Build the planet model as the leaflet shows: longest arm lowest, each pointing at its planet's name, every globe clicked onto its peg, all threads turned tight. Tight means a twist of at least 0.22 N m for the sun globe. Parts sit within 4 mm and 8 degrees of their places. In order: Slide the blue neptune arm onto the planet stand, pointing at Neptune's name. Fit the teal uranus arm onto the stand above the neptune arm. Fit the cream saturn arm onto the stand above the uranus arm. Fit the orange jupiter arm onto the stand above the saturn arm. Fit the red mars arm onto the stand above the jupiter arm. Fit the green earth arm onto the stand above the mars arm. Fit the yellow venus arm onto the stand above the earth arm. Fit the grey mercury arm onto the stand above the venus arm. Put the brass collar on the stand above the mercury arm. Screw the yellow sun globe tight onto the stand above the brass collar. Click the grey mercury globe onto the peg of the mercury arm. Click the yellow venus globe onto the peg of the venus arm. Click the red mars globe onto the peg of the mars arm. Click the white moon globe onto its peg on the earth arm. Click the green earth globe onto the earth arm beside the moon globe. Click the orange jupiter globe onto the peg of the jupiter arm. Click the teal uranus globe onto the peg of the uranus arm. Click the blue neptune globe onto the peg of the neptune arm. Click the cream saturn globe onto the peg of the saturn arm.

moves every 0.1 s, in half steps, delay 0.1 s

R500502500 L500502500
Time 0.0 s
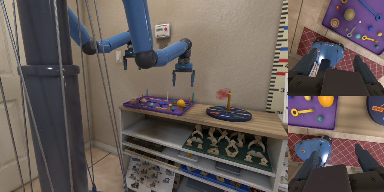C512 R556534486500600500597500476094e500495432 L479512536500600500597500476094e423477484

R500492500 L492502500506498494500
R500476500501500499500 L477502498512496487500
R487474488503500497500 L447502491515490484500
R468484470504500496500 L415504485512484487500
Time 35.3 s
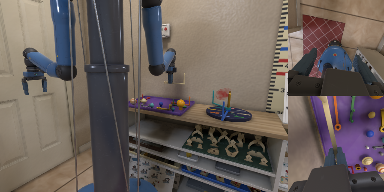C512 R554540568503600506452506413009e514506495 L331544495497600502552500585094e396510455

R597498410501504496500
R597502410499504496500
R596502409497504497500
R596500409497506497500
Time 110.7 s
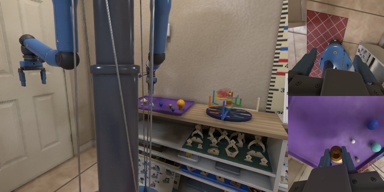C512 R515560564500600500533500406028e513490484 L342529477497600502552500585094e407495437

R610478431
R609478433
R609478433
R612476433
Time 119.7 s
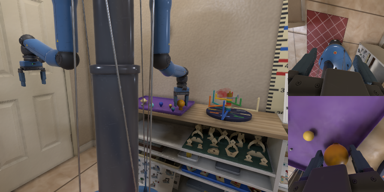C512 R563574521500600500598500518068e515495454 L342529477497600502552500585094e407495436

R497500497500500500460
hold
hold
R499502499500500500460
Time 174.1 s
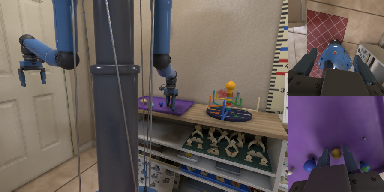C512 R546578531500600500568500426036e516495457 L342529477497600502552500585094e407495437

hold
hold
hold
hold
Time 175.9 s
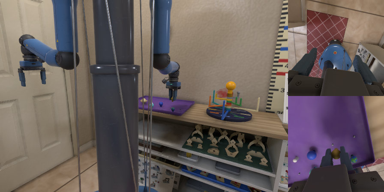C512 R551563529499600501574501432022e515495454 L342529477497600502552500585094e407495437

R595418464499456499500
R604430464499452499500
R612446461499448499500
R619464457500444497500
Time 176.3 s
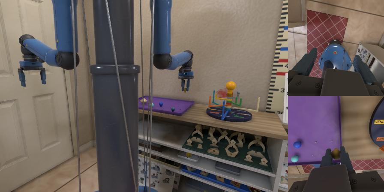C512 R576545521499600500594501466022e520495458 L342529477497600502552500585094e407495437

R625482454500442497500
R626494452499442499500
R624500455499444499500
R611500460500448497500
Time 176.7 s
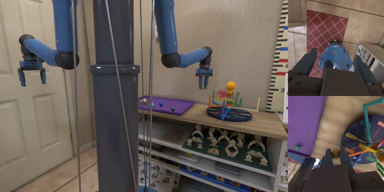C512 R600543513499600500600501504022e529494463 L342529477497600502552500585094e407495437

R577498469500464497500
R545498479500480497500
R522498488499488499500
R510498493499494499500
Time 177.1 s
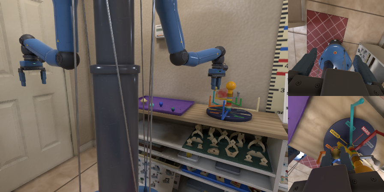C512 R616543507500600500596500528022e541490466 L342529477497600502552500585094e407495437

R503500494
hold
hold
hold
R500506497501498501500
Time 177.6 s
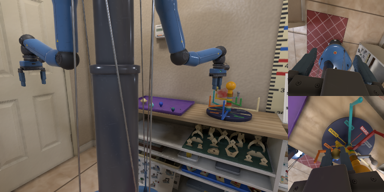C512 R617543507500600500596500529022e542490467 L342529477497600502552500585094e407495437

R503510497
R503506497
R500502497
hold
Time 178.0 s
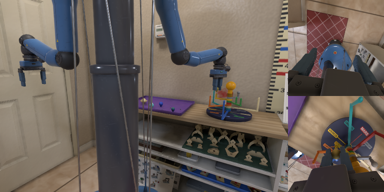C512 R617544507499600500595500530022e543490467 L342529477497600502552500585094e407495437

hold
R497504497
R496508496501500499500
R496508496
R497508497
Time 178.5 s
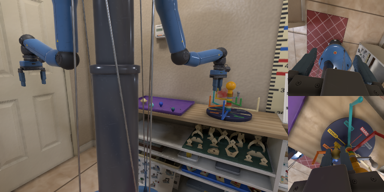C512 R617545507500600500595500530022e542490467 L342529477497600502552500585094e407495437

R497510497
R497510497
R497510497
R497508497
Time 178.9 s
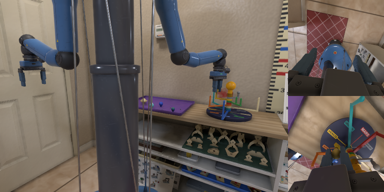C512 R617547507500600501595500530022e542490467 L342529477497600502552500585094e407495437

R497504497
hold
hold
R497508497
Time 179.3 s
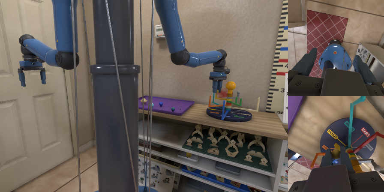C512 R617548507500600501595500530022e542490467 L342529477497600502552500585094e407495437

R497514497
R497518497
R497520497
R497520497
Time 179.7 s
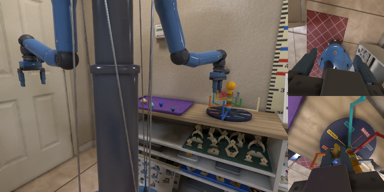C512 R617548507501600501595499530022e543490467 L342529476497600502552500585094e407495437

hold
R497508497
R496498496
R496496496
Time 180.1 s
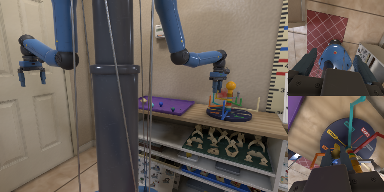C512 R617548507500600500595500530022e542490467 L342529477497600502552500585094e407496437

hold
hold
R497494497500500500514
hold
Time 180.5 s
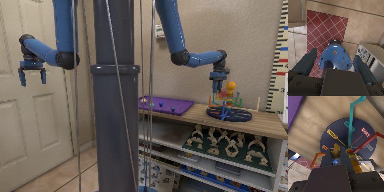C512 R617548507500600500595500530022e542490467 L342529477497600502552500585094e407496437

hold
hold
R496496496
hold
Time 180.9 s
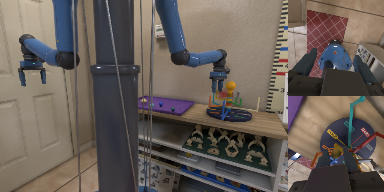C512 R617547507500600500595500530036e542490467 L342529477497600502552500585094e407495437

R497498497
R497482497
R497466497
R492460500
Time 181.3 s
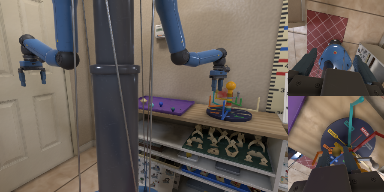C512 R617544507500600500595500530036e542490467 L342529477497600502552500585094e407495437

R479464505
R449482518
R419502533
R396512545
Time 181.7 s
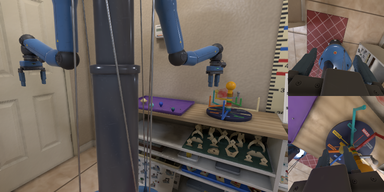C512 R607539512500600500595500530036e536492466 L342529477497600502552500585094e407495437

R382516550500502500500
R377518553
R375520555
R375522555
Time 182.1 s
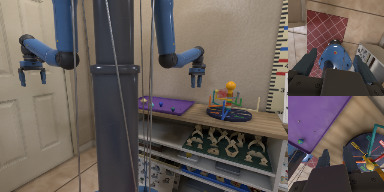C512 R581542524501600500596499529036e523494462 L342529477497600502552500585094e407495437

R377522553
R377520553501502501500
R375520555
R374520553
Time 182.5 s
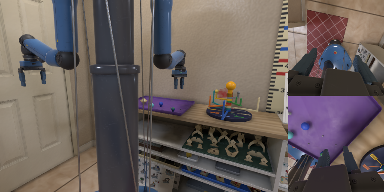C512 R554547536501600500596499528036e518495460 L342529477497600502552500585094e407495437

R375520555
R375520558501502501500
R374520556
R374518556
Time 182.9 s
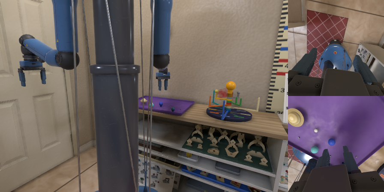C512 R530551547501600500596499527036e516495464 L342529477497600502552500585094e407495437

R375518555
R377518556501502501500
R377518556
R379518553
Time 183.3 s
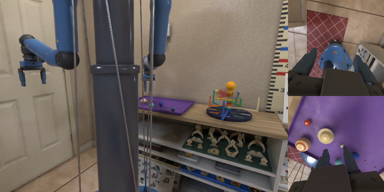C512 R500555561501600500596499526036e510491479 L342529477497600502552500585094e407495437

R389516549
R421510536
R455504521
R476502510501502501500
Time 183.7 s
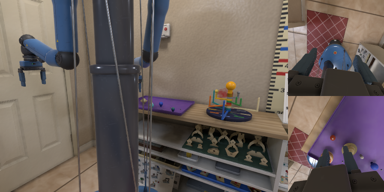C512 R484558569501600500596499526036e503487489 L342529477497600502552500585094e407495437

R486500503
hold
hold
hold
hold
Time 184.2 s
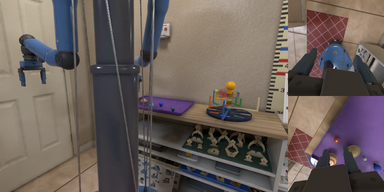C512 R481558570500600500597499526036e502485492 L342529477497600502552500585094e407495436

hold
R500500497
hold
hold
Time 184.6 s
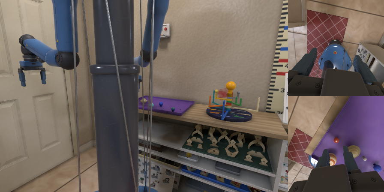C512 R481558570500600501597500526036e502485492 L342529477497600502552500585094e407495437

hold
R499506496 L497508497
R499518496e507510518 L497522497e510518496
R497534497e507528518 L497538497e507536496
R499542499e507536518 L496544499e507544496
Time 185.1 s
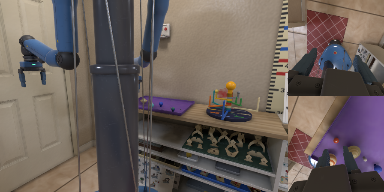C512 R481561570500600500597500526036e502489492 L342532477497600502552500585094e407499436

R499538499e507532518 L496540499e507540496
R497526497e507520518 L497530500e507528496
Re506504517
L497504497
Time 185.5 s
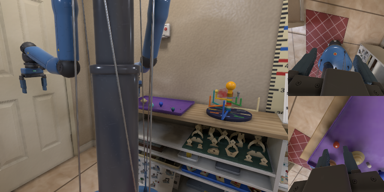C512 R481568570500600500597500526036e502495492 L342539477497600502552500585094e407506437

hold
hold
hold
R500518500
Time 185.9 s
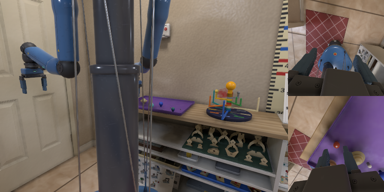C512 R481568570500600501597500526036e502495492 L342539477497600502552500585094e407505436

R501534501499502501500
R501542499
R500542497
R499530496
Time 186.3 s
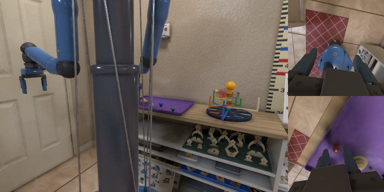C512 R482576571500600500597500525036e501494495 L342539477497600502552500585094e407505436

R497514497
R497504497
hold
hold
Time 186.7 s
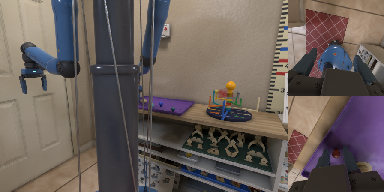C512 R482579571500600500597500525036e501493496 L342539477497600502552500585094e407505436

R500500497500500500464
hold
hold
hold
hold
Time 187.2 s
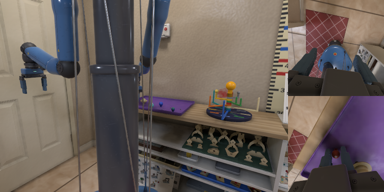C512 R482579571500600500597501525019e501493496 L342539477497600502552500585094e407505436

hold
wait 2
R499484496
R497466497
R497444497
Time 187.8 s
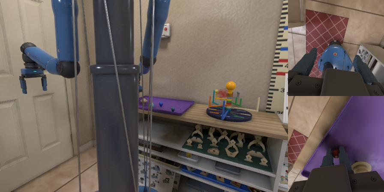C512 R482578571500600500597501525018e501493495 L342539477497600502552500585094e407505436

R497430494
R499442496
R499466496
R497484497
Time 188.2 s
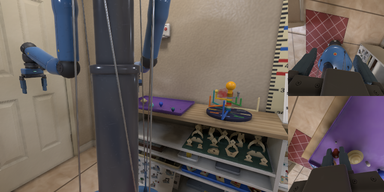C512 R482564571499600500597501525018e502495492 L342539477497600502552500585094e407505436

R497490497
R499494499
hold
hold
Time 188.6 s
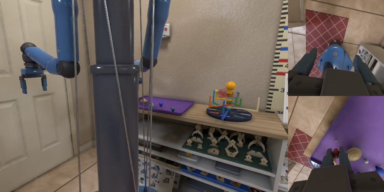C512 R482562571500600500597501525018e502495492 L342539477497600502552500585094e407505436

hold
B497498500
B488492500
B477485500
B469479500
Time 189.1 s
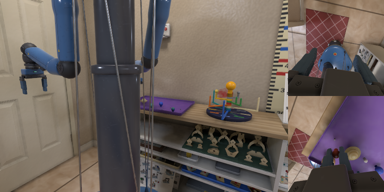C512 R485563567500600499597500525018e506495487 L345540473498600501552500585094e411505432

B465477499
B464477499
B470480500
B480486500
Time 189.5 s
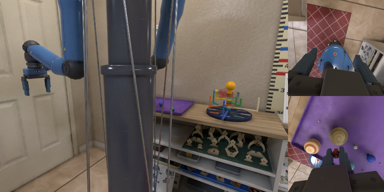C512 R498562553499600500597501524018e516495477 L358538459497600502553500585094e421505421

B491494500
hold
hold
hold
